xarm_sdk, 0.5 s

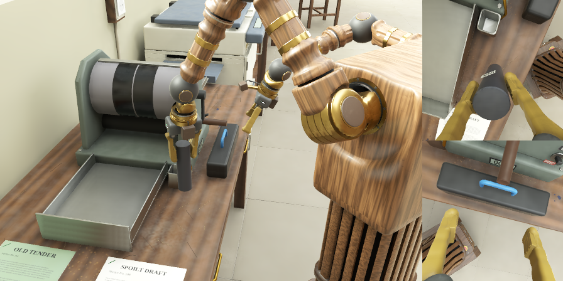R 500 77 152, 29 30 -91, 71 -70 0, 100. L 386 400 198, 16 -4 -99, -21 -98 0, 38. Camera -423 848 793, 71 -48 -51, -56 -83 0
right.set_servo_cartesian([500.4, 76.8, 151.8, -179.9, -24.9, 45.3])
right.set_gripper_position(848)
left.set_servo_cartesian([386.1, 400.3, 198.3, 179.8, -9.3, -11.9])
left.set_gripper_position(324)

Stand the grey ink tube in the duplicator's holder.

right.set_servo_cartesian([500.5, 76.8, 151.9, -179.8, -24.9, 45.3])
left.set_servo_cartesian([492.6, 364.0, 194.4, 180.2, -10.0, -19.3])
left.set_gripper_position(170)
